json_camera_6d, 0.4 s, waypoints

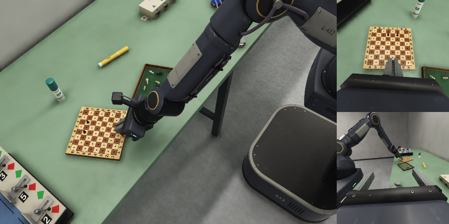R 311 -476 911, -54 76 -36, -84 -43 34, 110. L -140 44 828, -60 31 74, 20 -84 51, 5. Camera 755, -5 -52 -85
{"right": {"position": [0.311, -0.476, 0.911], "rotation": [-0.106, -0.481, -0.870, -0.836, -0.431, 0.340], "gripper": 0.110}, "left": {"position": [-0.140, 0.044, 0.828], "rotation": [-0.773, -0.455, -0.443, 0.199, -0.836, 0.511], "gripper": 0.005}}

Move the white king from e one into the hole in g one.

{"right": {"position": [0.311, -0.475, 0.911], "rotation": [-0.105, -0.481, -0.870, -0.836, -0.432, 0.339], "gripper": 0.110}, "left": {"position": [-0.140, 0.043, 0.825], "rotation": [-0.779, -0.446, -0.440, 0.198, -0.841, 0.503], "gripper": 0.003}}
